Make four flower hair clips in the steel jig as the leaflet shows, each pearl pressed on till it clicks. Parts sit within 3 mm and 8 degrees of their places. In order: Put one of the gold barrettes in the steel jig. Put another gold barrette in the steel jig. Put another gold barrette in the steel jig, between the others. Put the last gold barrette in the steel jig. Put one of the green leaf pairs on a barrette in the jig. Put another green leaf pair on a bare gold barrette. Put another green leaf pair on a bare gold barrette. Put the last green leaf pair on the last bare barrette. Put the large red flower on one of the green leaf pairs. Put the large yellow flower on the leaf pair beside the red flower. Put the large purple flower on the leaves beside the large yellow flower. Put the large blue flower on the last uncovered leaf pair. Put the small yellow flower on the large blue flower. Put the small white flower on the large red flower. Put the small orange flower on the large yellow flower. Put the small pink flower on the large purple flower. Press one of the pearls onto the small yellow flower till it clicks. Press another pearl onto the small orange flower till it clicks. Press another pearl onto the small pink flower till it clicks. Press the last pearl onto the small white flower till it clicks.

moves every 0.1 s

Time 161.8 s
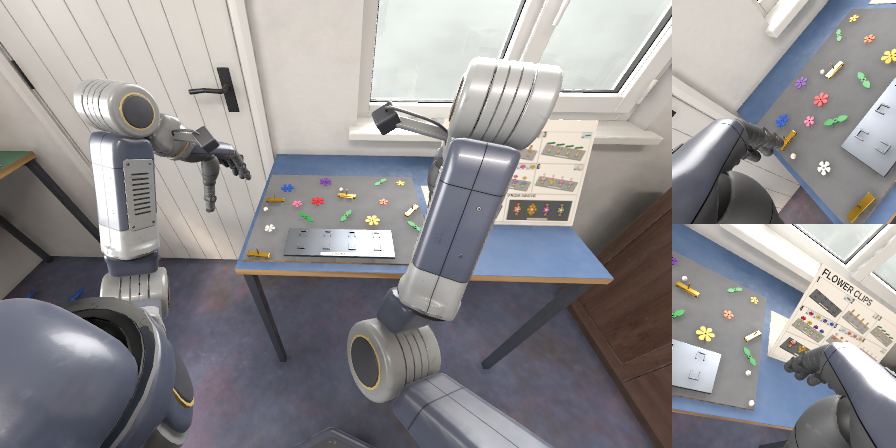C545 R542574338500600500537500593096t515488623i521606624m504606625r487607622l472604602e518590282 L444586364500600500463500407096t515512623i521394624m504394625r487393622l472396602e415602310 E521544

R501499499 L501499499
R501497499 L501497499
R501491498e500492500 L500491499e500492500
R500483498e500484499 L500483498e500484499
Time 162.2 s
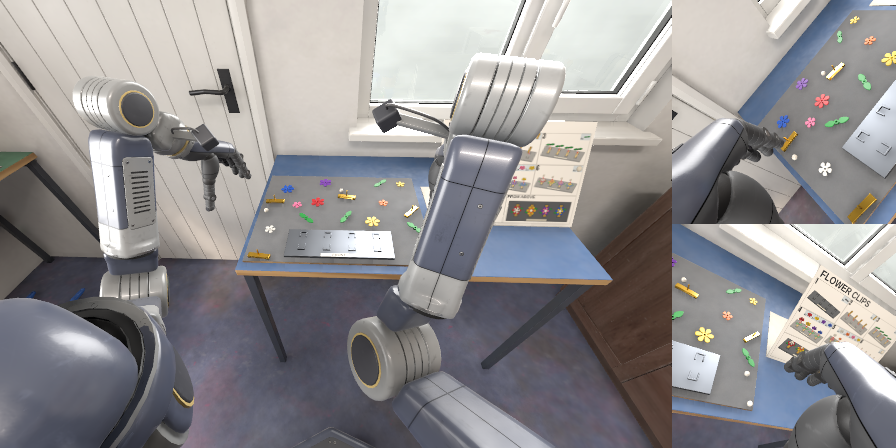C545 R542573338500600500537500593096t515488623i521606624m504606625r487607622l472604602e518590282 L444585364500600500463500407096t515512623i521394624m504394625r487393622l472396602e415602310 E521545

R500477498e500478500 L500476498e500478500
R500474498e500475502 L501473498e500475503
R501476499e500477501 L501476499e500477502
R501478499e500479501 L501478499e500479501
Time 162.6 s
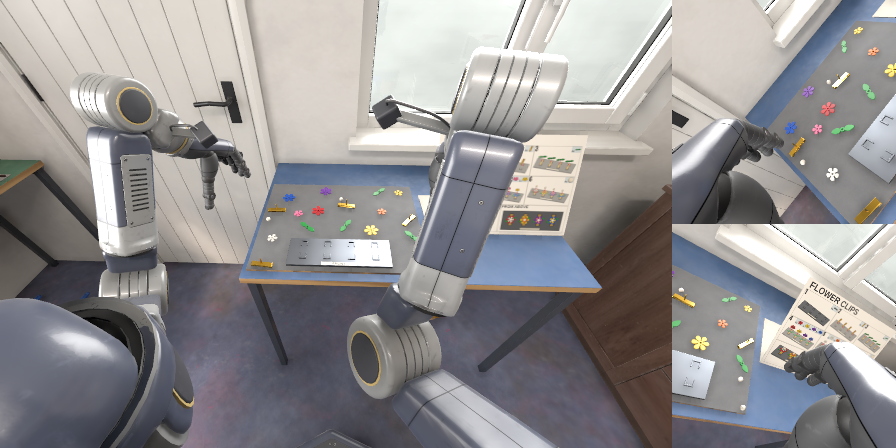C544 R542572338500600500537500593096t515488623i521606624m504606625r487607622l472604602e518589283 L444584364500600500463500407096t515512623i521394624m504394625r487393622l472396602e415601311 E521544

R501481499e500481500 L501480498e500481500
R501481498e500482500 L501480498e500481500
R500481498e500482500 L500481498e500482499
R500484498e500484499 L500483499e501484498
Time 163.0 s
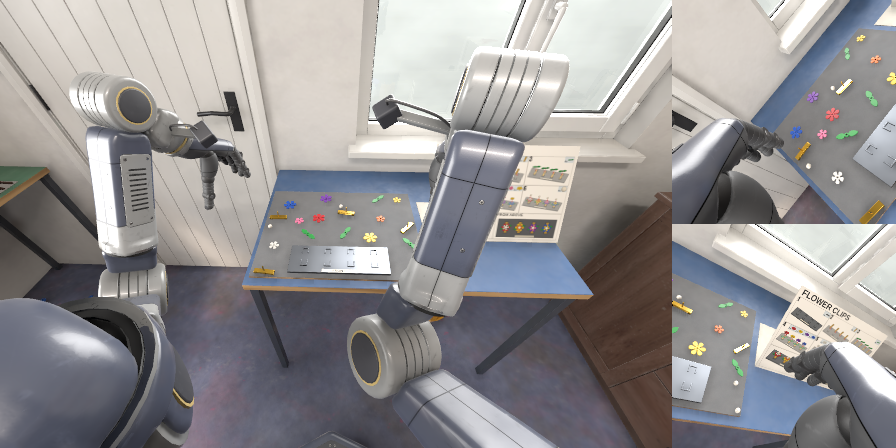C545 R542572338500600500537500593096t515488623i521606624m504606625r487607622l472604602e518589283 L444584364500600500463500407096t515512623i521394624m504394625r487393622l472396602e415601311 E521544

R501490499e500490497 L500490499e501490496
R501497499
hold
hold
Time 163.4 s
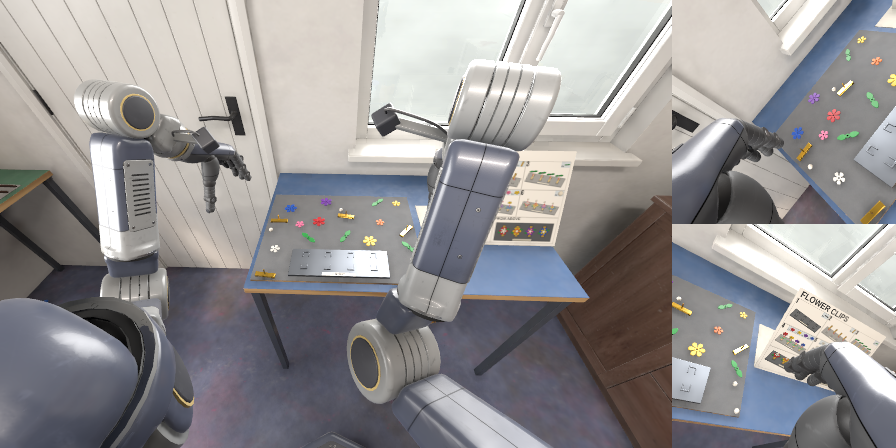C545 R542574338500600500537500593096t515488623i521606624m504606625r487607622l472604602e518590282 L444586364500600500463500407096t515512623i521394624m504394625r487393622l472396602e415602310 E521544

hold
hold
Lm500501500
Li498500500m500515500r500508501l500501501
Li496500500m500547485r500538496l502520507
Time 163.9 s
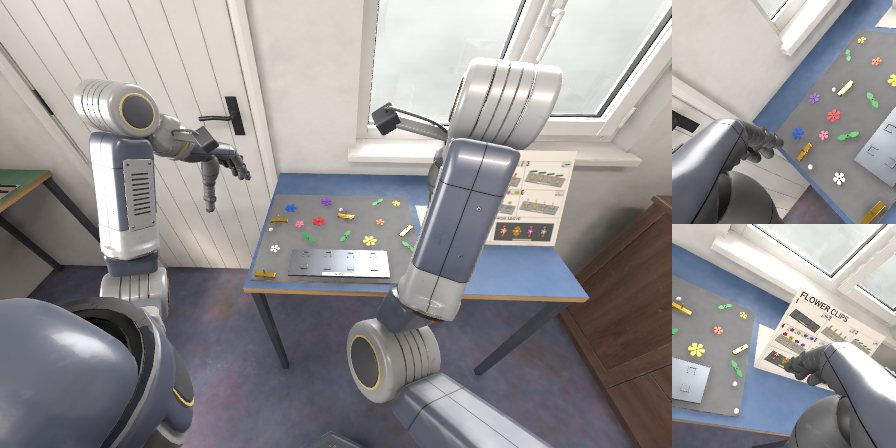C545 R542574338500600500537500593096t515488623i521606624m504606625r487607622l472604602e518590282 L444586364500600500463500407096t515512623i521394624m504397625r487395622l472396602e415602310 E521544

Li495500500m501555465r502563471l505552499
Lm502543453r502555450l507563471
Li498500500m502519463r502528451l505543452
Lr501505472l502514460
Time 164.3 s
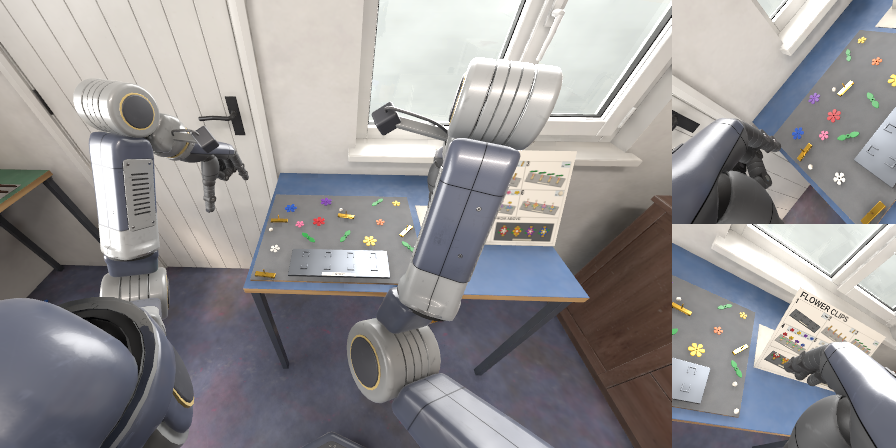C545 R542574338500600500537500593096t515488623i521606624m504606625r487607622l472604602e518590282 L444586364500600500463500407071t515512623i516396624m506456577r489460572l479463570e415602310 E521544

Ll501500484
Lr500499497l501500498
Rm500499500 Lr500500498l501500498
Ri498500500m500485500r500492501l500499501 Ll500499497
Ri496500500m500453485r500462496l502480507
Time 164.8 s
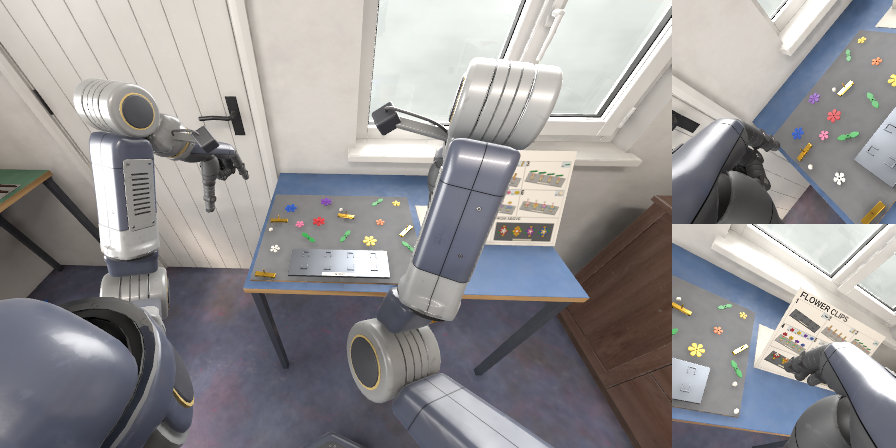C545 R542574338500600500537500593096t515488623i521606624m504606625r487607622l472604602e518590282 L444586364500600500463500407072t515512623i516395624m506457574r490460567l479461562e415602310 E521544

Ri495500500m501444465r502437471l505448498
Rm502457453r502446450l507437471
Ri498500500m502481463r502472451l505457452
Rm501495482r501495472l502486460
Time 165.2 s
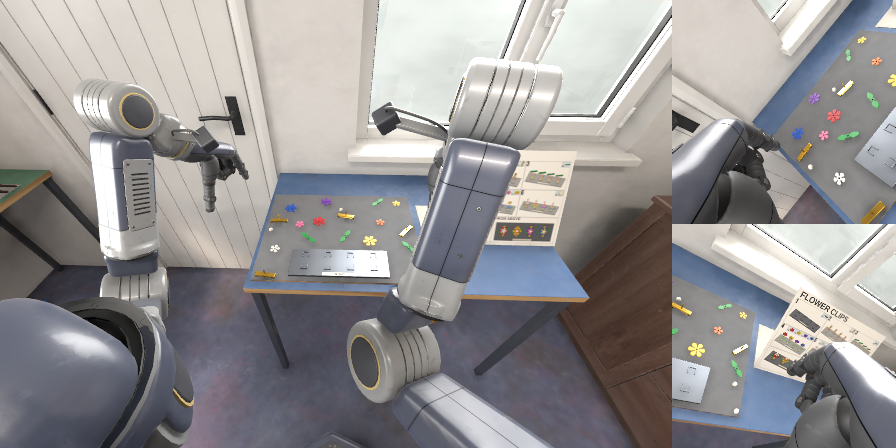C545 R542574338500600500537500593071t515488623i516604624m506545580r489540577l479538579e518590282 L444586364500600500463500407072t515512623i516395624m506457574r490460566l479461560e415602310 E521544

Rm501499494l500500482
Rr500501497
R503502496t500508501i499492501r500500498l501500498 L503502497t500492501i500508501
R506506493500499500500t500512501i499489501e494503495 L507507494500501500500t500488501i500511501e495504493
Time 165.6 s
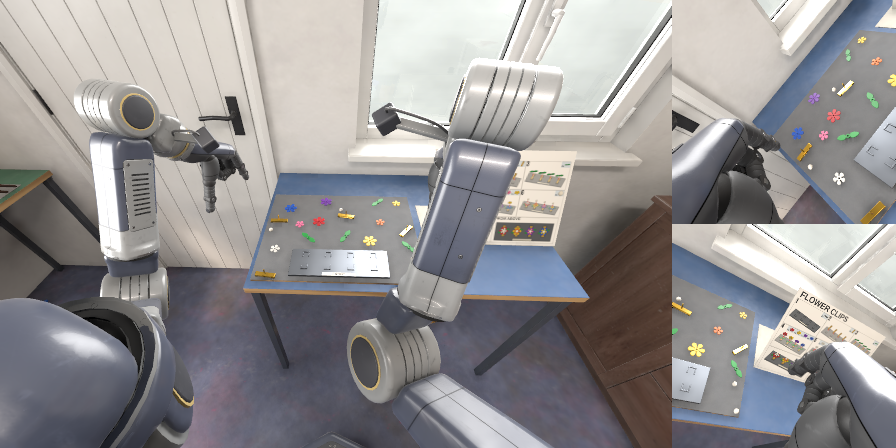C545 R543574337500600500537500593069t515489623i515603624m506544574r490541567l478539561e518590282 L444586364500600500463500407069t515511623i516396624m506457574r490460566l479461560e416602310 E521544

R513514488500498500500t500513501i500488501e487506489 L514515489500503500500t500487501i500512501e489507484
R520523480500496500500t500511498i500487492e484511483 L521524483501505500500t500489498i499513492e488511477
R525530475501496500500t500511492i500487487e484512481 L527531480501506500500t500489491i500514486e488514472
R528532474500496500500t501513483i501488483e484510481 L529534478500506500500t501487483i501513483e488513471
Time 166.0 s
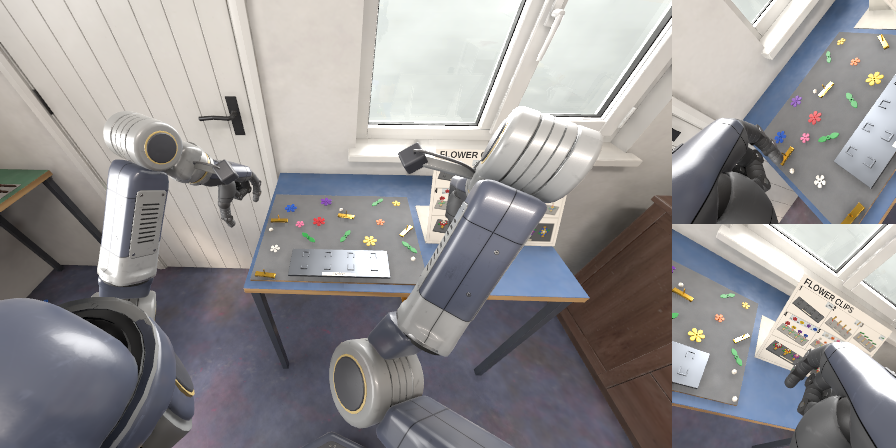C545 R551584330500600500533500595042t515506622i515584619m506544574r490540566l479539560e512594275 L453597358500600500457500410042t515494622i515416618m506457574r490460566l479461560e410606300 E521544

R529533474500496500500t500510485i501490489e484505483 L530536478500506500500t500490485i501510489e496516473
R528534474500496500500t501510489i502490495e485501485 L530536479500506499500t500489490i501510496e508523476
R528534474500495499500t500511496i501490499e492503490 L529536479500506499500t501489496e516527476
R528533474500495499500t501510499i501495500e503512494 L529536478500506500500t502490499i501505500
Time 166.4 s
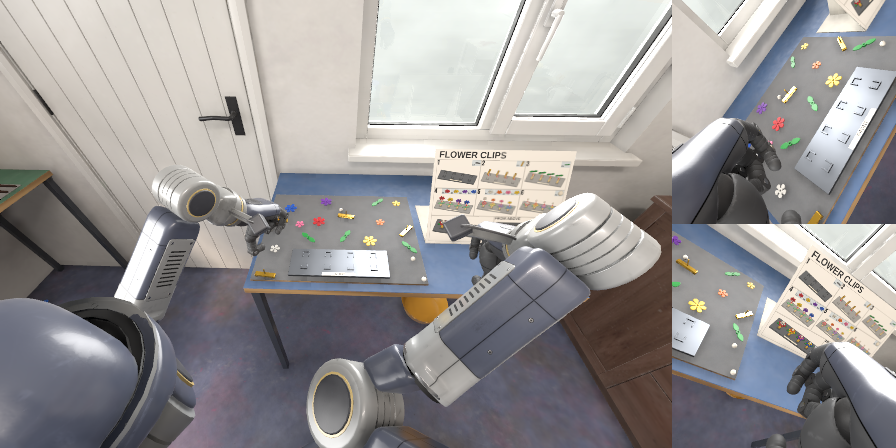C544 R563599319500600501526500597022t517520607i517571608m506544574r490540566l479539560e506596269 L466613349500600500449500414022t516480607i517429608m506457574r490460566l479461560e412616289 E521544

R528533473500496500500t500503500i500495500e512518497 L529534478500506500500t501498500i501505500
R529533473500496500500e515520498 L528533479500506500500t500501500
R528533474500495500500i500498500e517519499 L523528483500505500500t499502500i500502500
R527533474499495500500t500502500e518519498 L516518488500503500500t500497500
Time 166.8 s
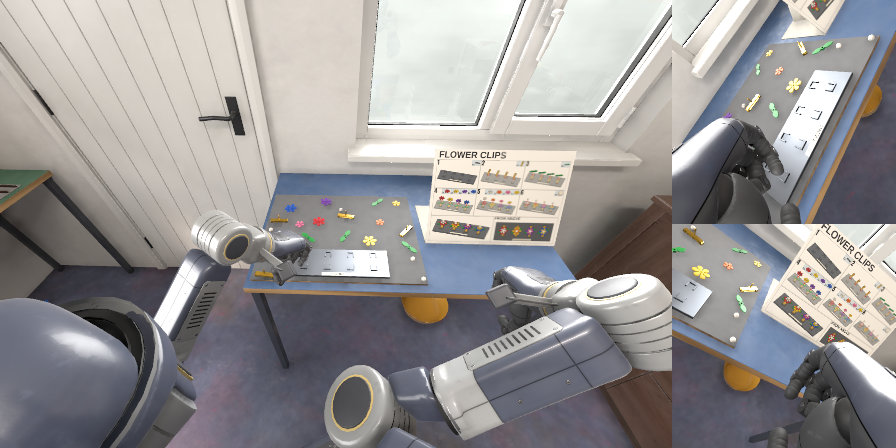C544 R574613309500600501520499598017t517523607i517567608m507544574r490540566l479539560e512604268 L476627341500600500442500419017t517477607i518433608m506457574r490460566l479461560e422627277 E521544

R527533475500496500500t501503500e519518498 L509510493500502500500t500498500i500501500
R527532475500496500500t500500499i500499499e519517499 Lt500497499i500504499m500500499r500500499l500500499
R522526479500497500500t501503498i501495498m500500498r500500499l500500499 Lt500498500i500500499m500499500r501500500
R515518486500498500500t500501499i500498499m499500500r501500500l500501500 Li500499500r500500501
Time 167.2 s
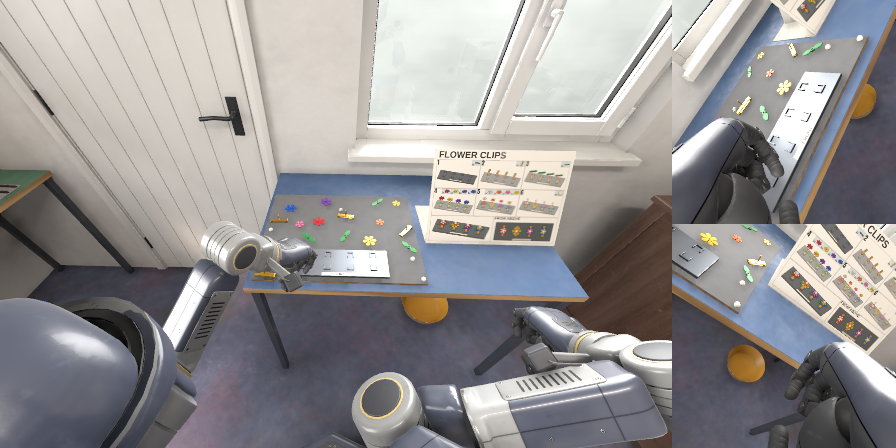C544 R586628297500600500513500599014t517525606i518565607m507544574r490540566l479539560e520612267 L479630339500600500440500420013t517474606i518435607m506457574r490460565l478461559e424628274 E521544

R508510491t500505499i500497499m500500498r500500498l500501499 Lm500500501r500500501
R503503496t500501501i499503501m500500501r500500501l500500501
Rt500500501 Ll500500501
Rr500500501
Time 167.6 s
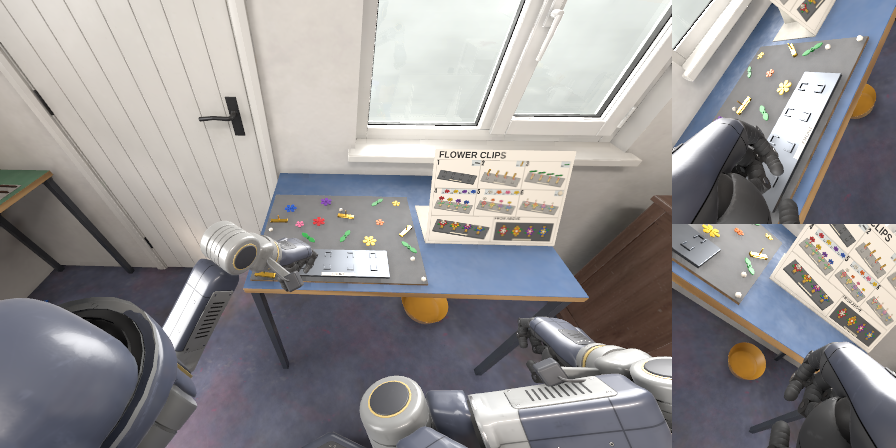C544 R588631295500600500512500599011t517528606i517566607m506544574r490540566l479539560e522613267 L479630339500600500440500420013t517473607i517433608m506457575r490460566l478461559e424628274 E521544

hold
hold
L500499498
R500499498
hold
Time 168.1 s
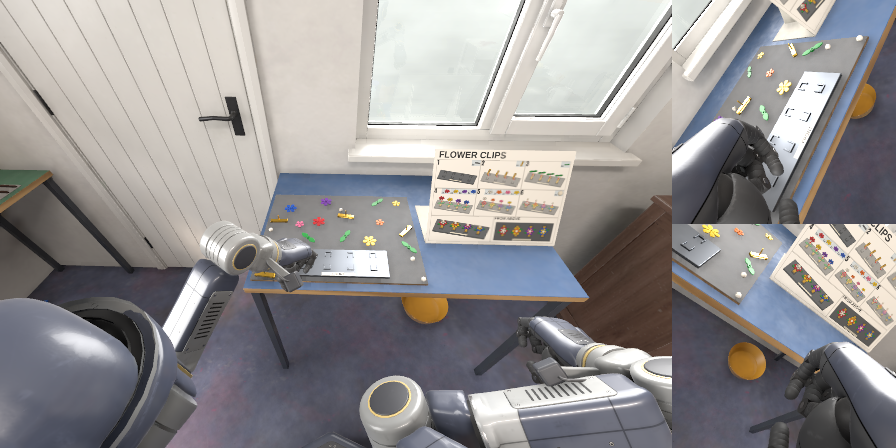C544 R588631295500600500512500599012t517527606i517567607m506544574r490540566l478539560e522613267 L479630339500600500440500420013t517473607i517433608m506457575r490460566l478461560e424628274 E521544

L500500498
hold
hold
E498501
E482510
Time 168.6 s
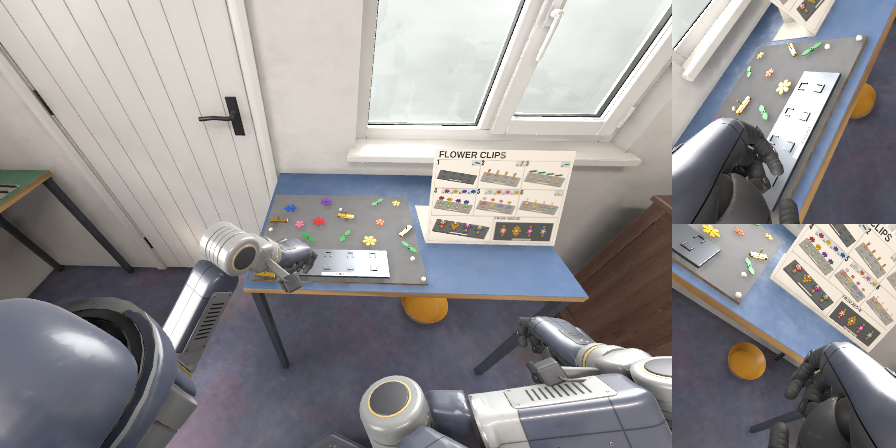C545 R588631295500600500512500599012t517527606i517567607m506544574r490540566l478539560e522613267 L479631339500600500440500420013t517473607i517433608m506457575r490460566l478461560e424629273 E521545

E455524
E430538
L501499499 E422542
E438534
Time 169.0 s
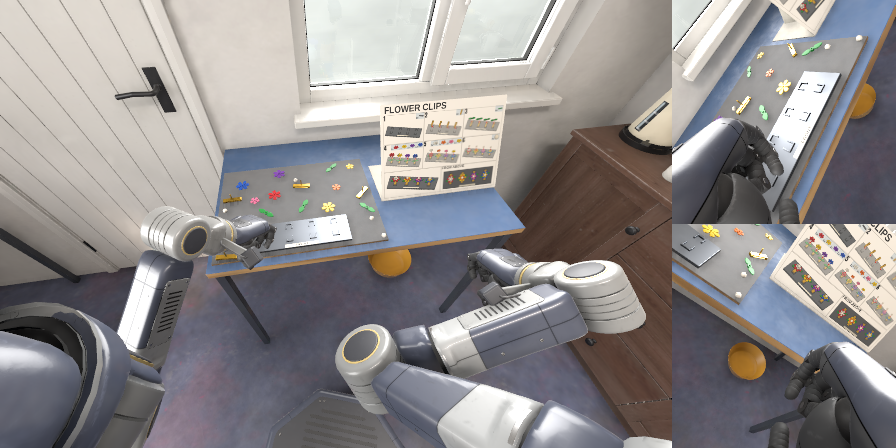C552 R570628317500600500488500599012t517527606i517567607m506544574r490540566l478539560e512611273 L454628332500600500461500408013t517473607i517433608m506457575r490460566l478461560e416626256 E507552

hold
hold
hold
hold
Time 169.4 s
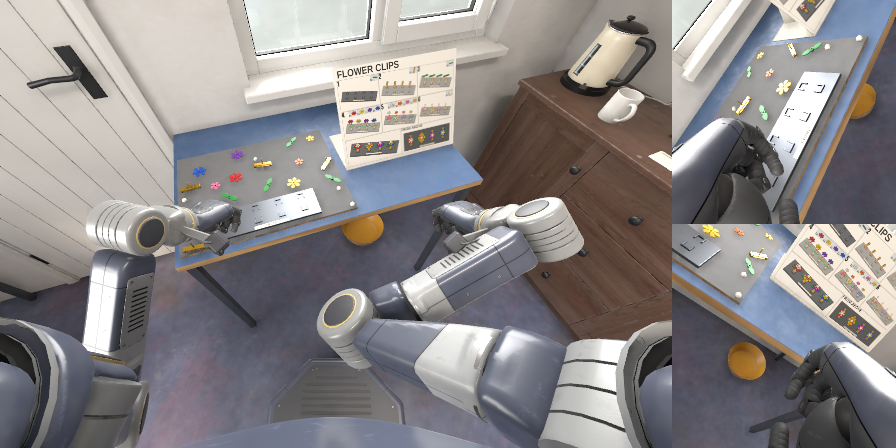C556 R559627326500600500475500597012t517527606i517567607m506544574r490540566l478539560e507609275 L442627327500600500473500404013t517473607i517433608m506457575r490460566l478461560e414625246 E500556

hold
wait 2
B502500502
B510501507
B520503515
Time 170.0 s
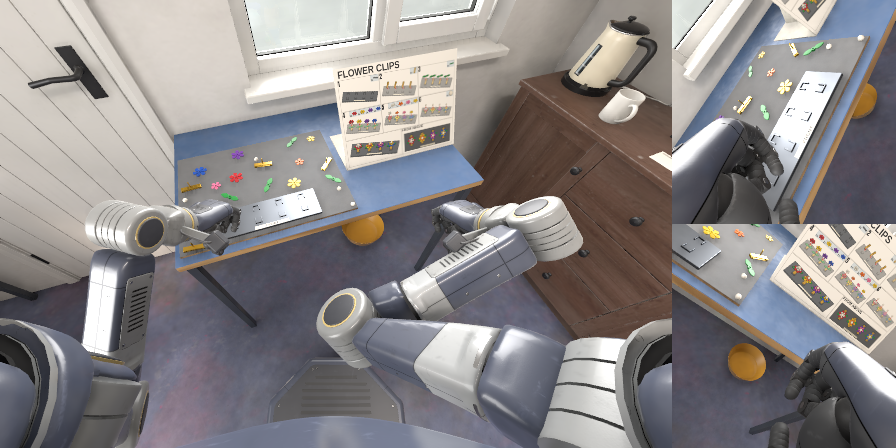C556 R559627326500600500475500597012t517527606i517567607m506544574r490540566l478539560e507609277 L442627327500600500473500404013t517473607i517433608m506457575r490460566l478461560e413625247 E500556

B530505522
B539506529
B546508534
B551509538
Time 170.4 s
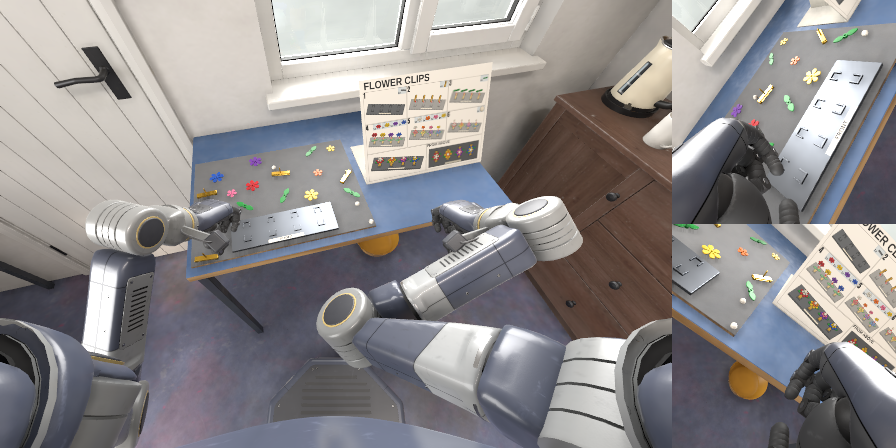C556 R559627326500600500475500597012t517527606i517567607m506544574r490540566l478539560e507609276 L441627327500600500473500404013t517473607i517433608m506457575r490460566l478461560e413625247 E500556

B554510541
B555510542
B554510542
B552509540
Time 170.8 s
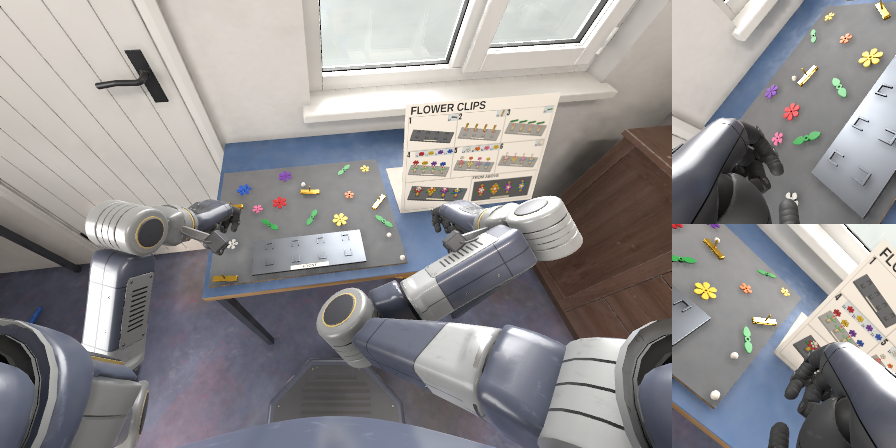C556 R559627326500600500475500597012t517527606i517567607m506544574r490540566l478539560e507609275 L441627327500600500473500404013t517473607i517433608m506457575r490460566l478461560e414625246 E500556

B548508536
B542507531
B533505525
B524503519
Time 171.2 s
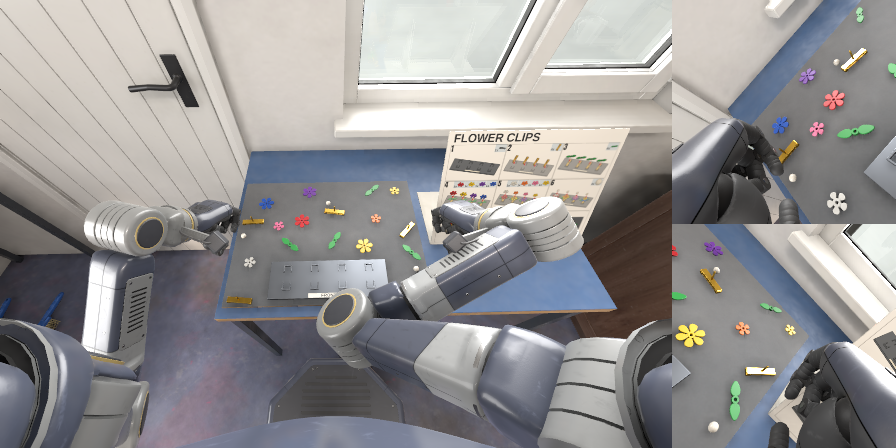C556 R559627325500600500475500597012t517527606i517567607m506544574r490540566l478539560e507609274 L442627326500600500473500404013t517473607i517433608m506457575r490460566l478461560e414625245 E500556

B515502511
hold
hold
hold
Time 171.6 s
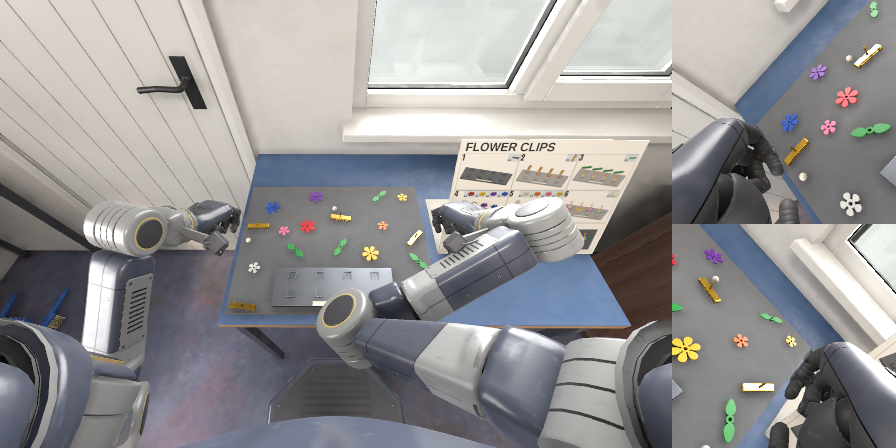C556 R559627325500600500475500597012t517527606i517567607m506544574r490540566l478539560e507609275 L442627326500600500473500404013t517473607i517433608m506457575r490460566l478461560e414625245 E500556

hold
hold
hold
hold
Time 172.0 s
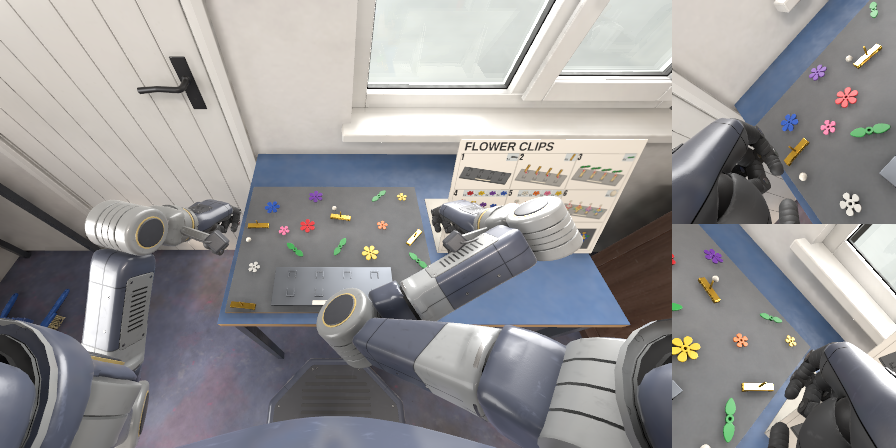C556 R559627326500600500475500597012t517527606i517567607m506544574r490540566l478539560e507609275 L442627327500600500473500404013t517473607i517433608m506457575r490460566l478461560e414625246 E500556

hold
hold
Re508510495
R501500500e520522487
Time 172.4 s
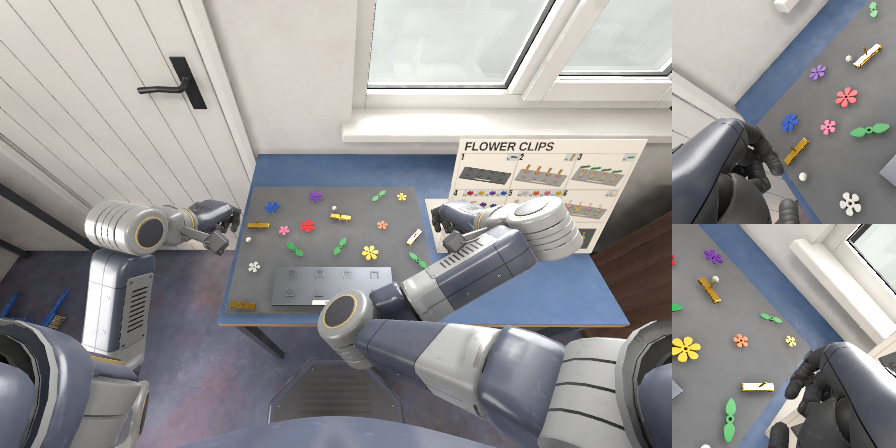C556 R559627326500600500475500597012t517527606i517567607m506544574r490540566l478539560e508611274 L442627327500600500473500404013t517473607i517433608m506457575r490460566l478461560e414625246 E500556

Re527527483
Re529526482
Re530523483
Re531520484
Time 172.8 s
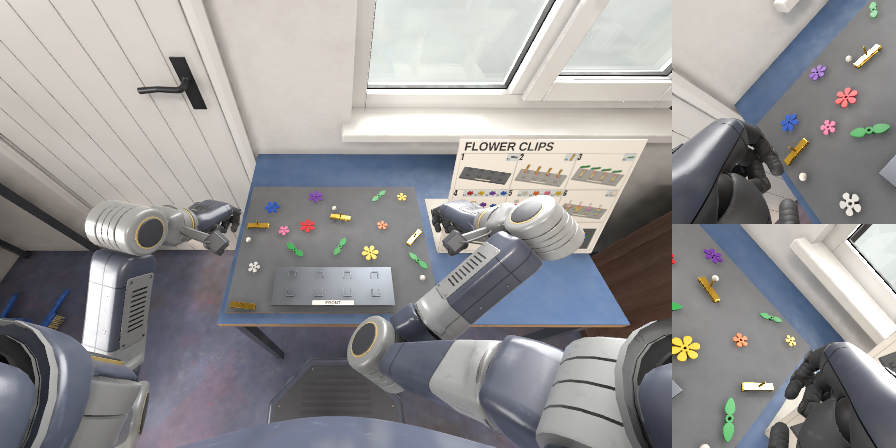C556 R559627326500600500475500597012t517527606i517567607m506544574r490540566l478539560e521622267 L442627327500600500473500404013t517473607i517433608m506457575r490460566l478461560e414625246 E500556

Re531517485
Re529514486
Re527511488
Re525509489
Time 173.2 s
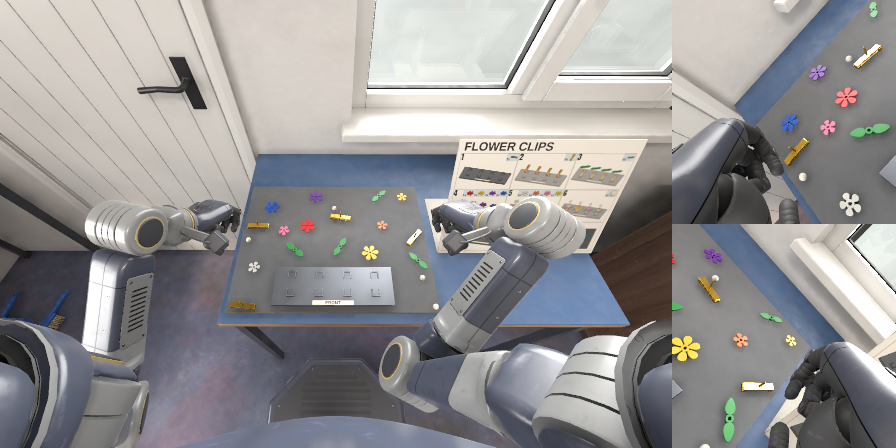C556 R559627326500600500475500597012t517527606i517567607m506544574r490540566l478539560e534629260 L442627327500600500473500404013t517473607i517433608m506457575r490460566l478461560e414625246 E500556

Re522507491
Re519505492
hold
Re506501497
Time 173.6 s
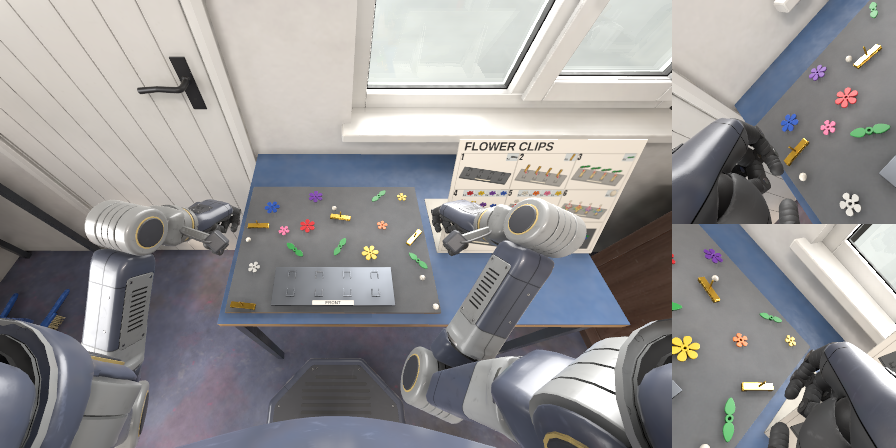C556 R559627326500600500475500597012t517527606i517567607m506544574r490540566l478539560e541631257 L441627327500600500473500404013t517473607i517433608m506457575r490460566l478461560e414625246 E500556

hold
hold
L501504507500498500500
L501509517500495500500
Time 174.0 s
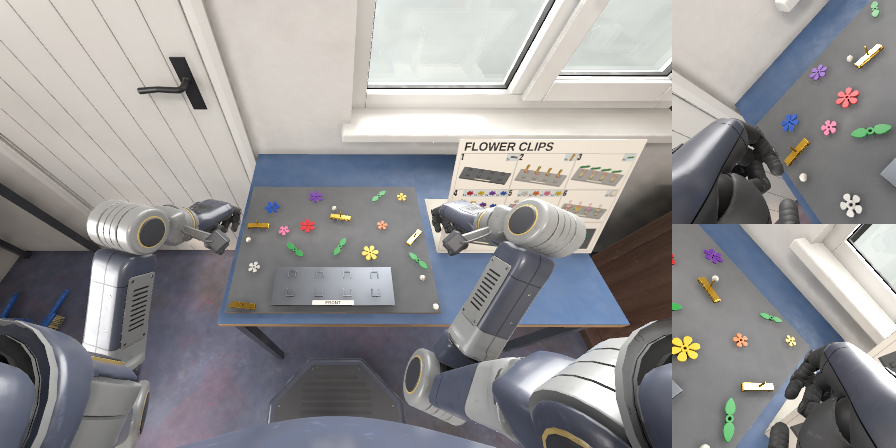C556 R559627326500600500475500597012t517527606i517567607m506544574r490540566l478539560e542631257 L442628328500600500474500403013t517473607i517433608m506457575r490460566l478461560e414625247 E500556

L501516530500492500500
L502522541500489500500
L502526546501487500500
L502529546501487501500e498495527
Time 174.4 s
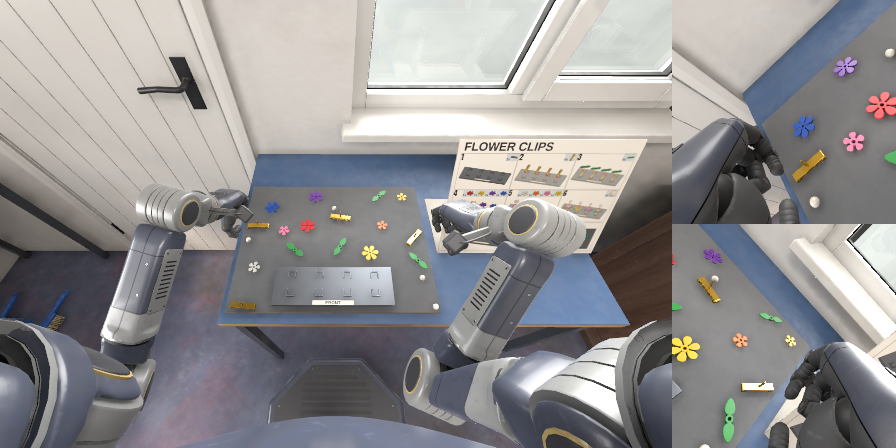C556 R559627326500600500475500597012t517527606i517567607m506544574r490540566l478539560e542631256 L442637345501600499490499401013t517473607i517433608m506457575r490460566l478461560e413623257 E500556

L502532537501489501500e501497520
L501533527502492500500e506501510
L500528514
L500520504501498500500
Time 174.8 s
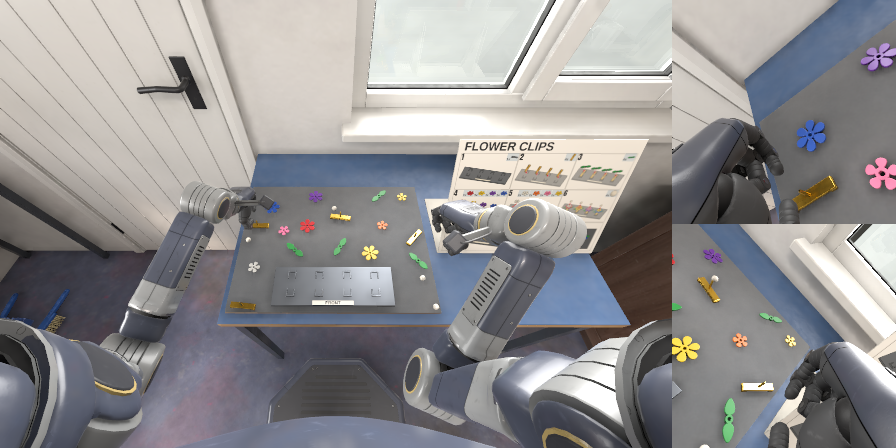C556 R559627326500600500475500597012t517527606i517567607m506544574r490540566l478539560e542631256 L443651357500600499501499400013t517473607i517433608m506457575r490460566l478461560e414623262 E500556

L500510499
hold
hold
hold
hold
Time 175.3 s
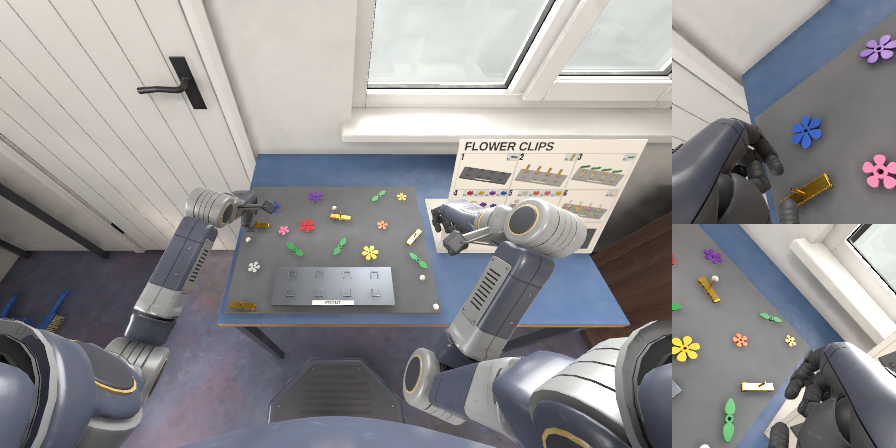C556 R559627326500600500475500597012t517527606i517567607m506544574r490540566l478539560e542631257 L443654358500600500503500400013t517473607i517433608m506457575r490460566l478461560e415624261 E500556

L501502499
L501504499
L500505499
L500505499500501500500
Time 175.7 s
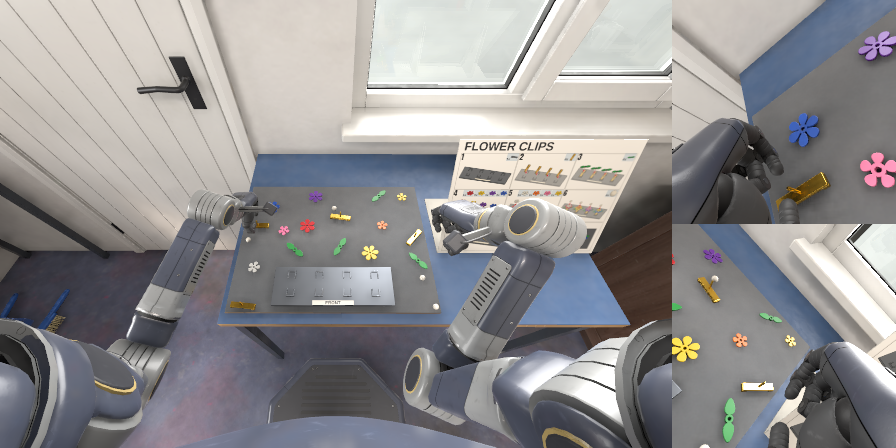C556 R559627326500600500475500597012t517527606i517567607m506544574r490540566l478539560e542631257 L443656358500600500502500400013t517473607i517433608m506457575r490460566l478461560e416624261 E500556

L500505499
L500505499
L500505499
L500505499
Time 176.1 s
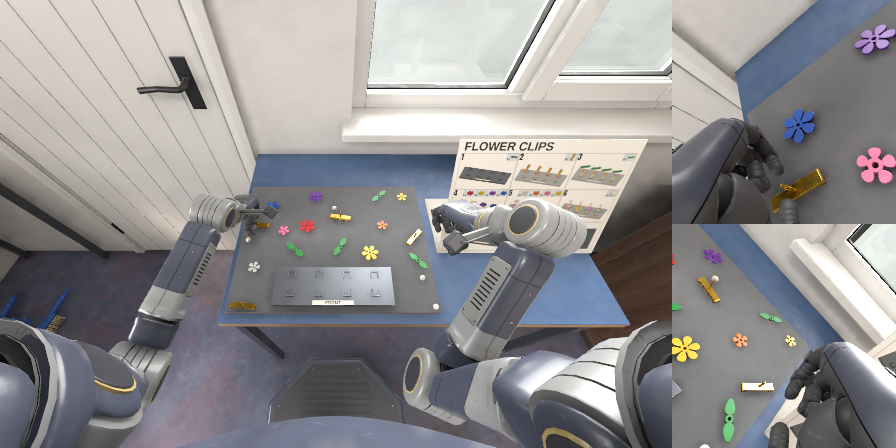C556 R559627326500600500475500597012t517527606i517567607m506544574r490540566l478539560e542631257 L443658358500600500502500400013t517473607i517433608m506457575r490460566l478461560e417625260 E500556

L501505499
L501505499
L500505499
L500505499
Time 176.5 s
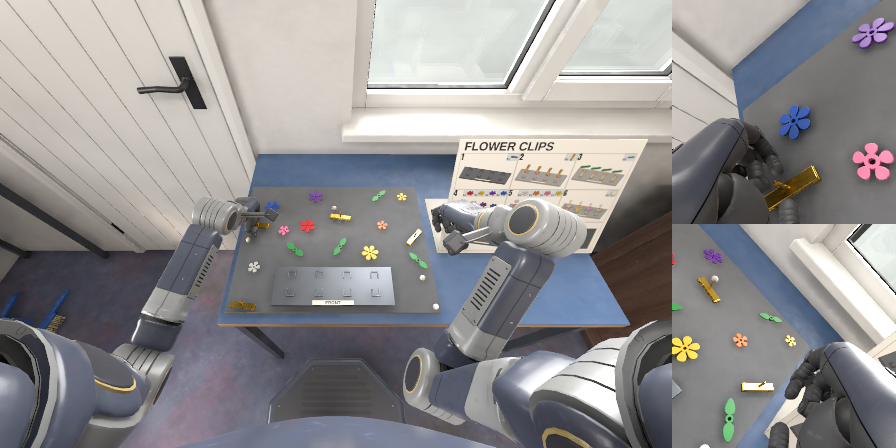C556 R559627326500600500475500597012t517527606i517567607m506544574r490540566l478539560e542631257 L443661357500600500502500400013t517473607i517433608m506457575r490460566l478461560e417625259 E500556

L500505499
L500504500
L500504500
L500505499
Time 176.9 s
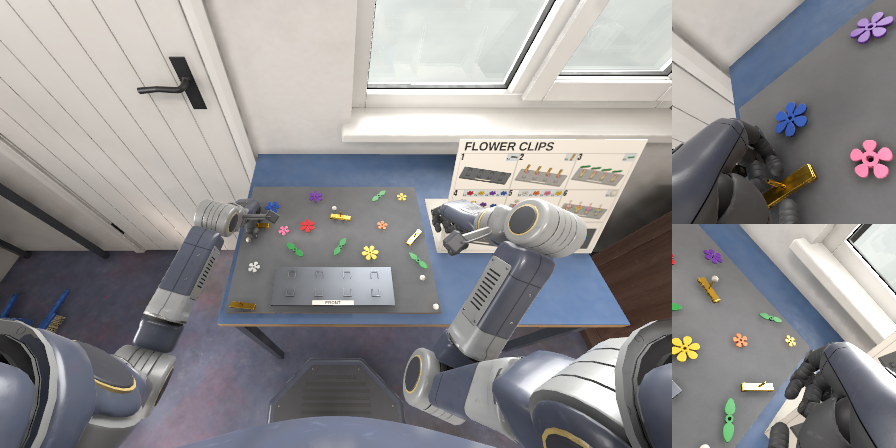C556 R559627326500600500475500597012t517527606i517567607m506544574r490540566l478539560e542631257 L443663358500600500502500400013t517473607i518434607m506457575r490460566l478461560e418626259 E500556

L500499499
hold
hold
hold
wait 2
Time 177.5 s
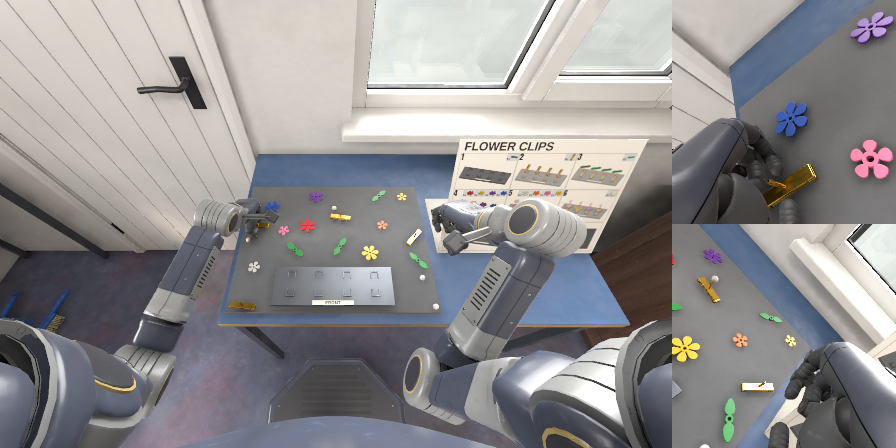C556 R559627326500600500475500597012t517527606i517567607m506544574r490540566l478539560e542631257 L443662358500600500502500400013t517473607i518433608m506457575r490460566l478461560e418626259 E500556

Lt501499499i500501500
L500500498t500495499i500505500
hold
Lt500496500i500505500
L501501499i500505500
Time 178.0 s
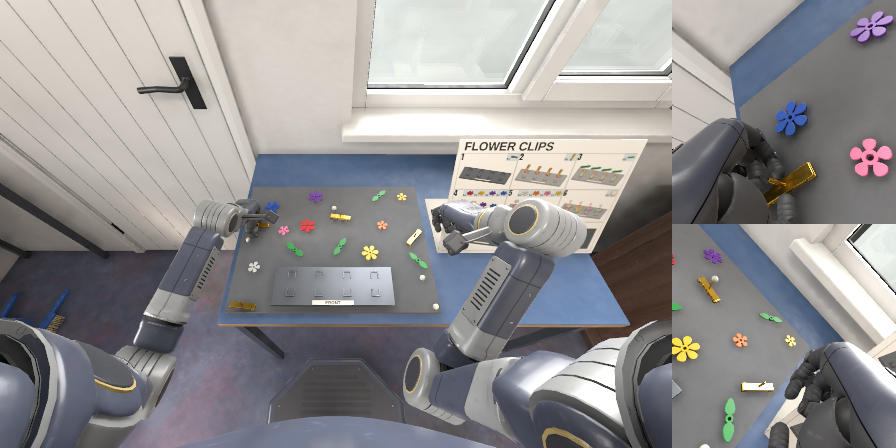C556 R559627326500600500475500597012t517527606i517567607m506544574r490540566l478539560e542631257 L443663357500600500502500400006t517468606i518438608m506457575r490460566l478461560e418626258 E500556

Li501505500
Lt500498500
Lt500497500i500505500
Lt500500499i500501500
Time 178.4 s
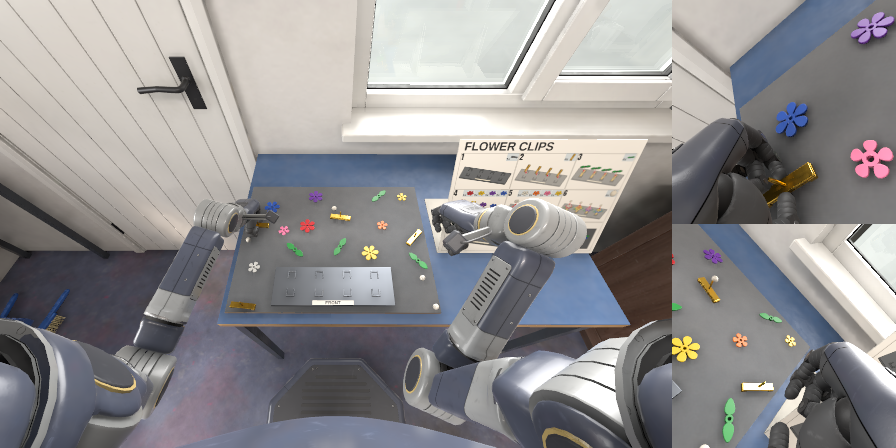C556 R559627326500600500475500597012t517527606i517567607m506544574r490540566l478539560e542631257 L443662358500600500502500400003t517467607i518441608m506457575r490460566l478461560e418626258 E500556

L501501498500500501500t501498498i501503498m500500498r500500498l501500498
Lt501497498i501504498m500500497r500500497
L501500498500500500500m500500497l501500497
Lt500496499i500505498m500500497r500500497l501500497
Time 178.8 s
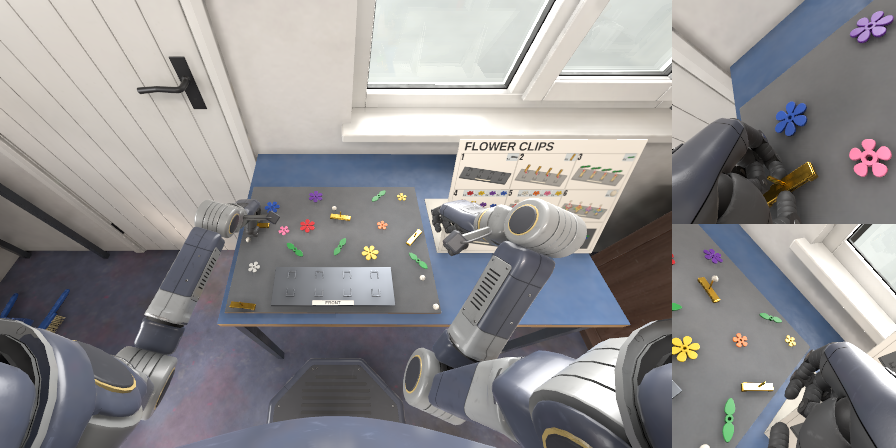C556 R559627326500600500475500597012t517527606i517567607m506544574r490540566l478539560e542631257 L443663357500600500502500400002t518467606i519441607m506457572r490460564l479461557e419626258 E500556

R499500500 L500499499m500500497r500500497
R492502504500502500500 L500493499m500500497r500500497l500500498
R483505511500504500500 L500485499m500500497r500500497l500500498
R470510521500507500500 L503477495500505500500m500500497l500500498
